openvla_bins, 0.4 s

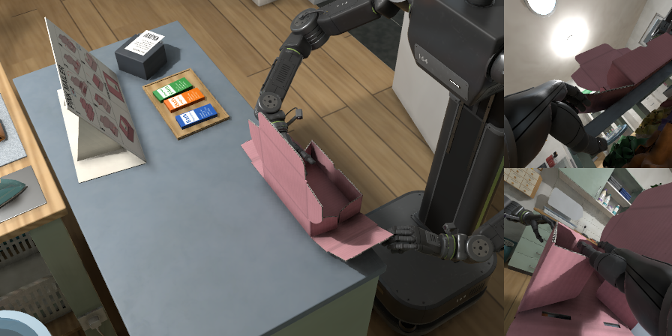R 121 15 1601, 34 89 30, 8 29 -95, 41, tips 58 74 72, 29 122 78, 5 132 82, -20 124 79, -42 104 69. L 338 185 1463, -85 31 42, 52 59 62, 54, tips 13 -5 104, 18 -73 105, 4 -72 105, -10 -74 102, -23 -75 91. Base. Camera 2089, -5 -66 -75

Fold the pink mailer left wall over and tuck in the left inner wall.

128 128 128 128 128 128 143 127 129 128 128 128 128 128 128 128 128 128 128 128 128 128 121 106 109 126 176 155 173 128 128 128 128 128 128 128 128 128 128 128 128 128 128 128 128 128 128
